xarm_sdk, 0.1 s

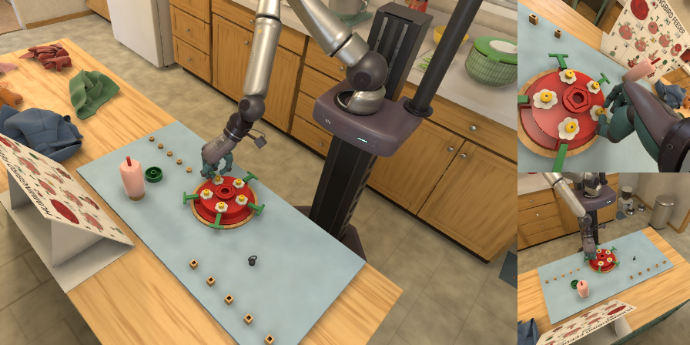R 458 -204 72, 0 0 -100, 95 -32 0, 6, tips 17 32 106, 18 62 108, 7 44 74, -10 40 66, -21 39 59. Base. Camera 987 322 843, -58 -41 -71, -64 76 9
arm.set_servo_cartesian([457.6, -203.9, 72.2, -179.9, -0.2, 71.6])
arm.set_gripper_position(56)
arm.move_thumb(17.2, 31.7, 106.4)
arm.move_index(17.7, 62.2, 108.2)
arm.move_middle(6.5, 43.7, 73.7)
arm.move_ring(-10.2, 40.1, 66.0)
arm.move_little(-21.3, 39.4, 59.5)
base.move(0.0, 0.0, 0.0)

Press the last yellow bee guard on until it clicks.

arm.set_servo_cartesian([457.6, -203.9, 72.4, -179.9, -0.2, 71.6])
arm.set_gripper_position(24)
arm.move_thumb(17.2, 32.8, 106.3)
arm.move_index(18.7, 56.9, 108.2)
arm.move_middle(6.5, 43.8, 73.8)
arm.move_ring(-10.2, 39.9, 66.0)
arm.move_little(-21.4, 39.5, 58.7)
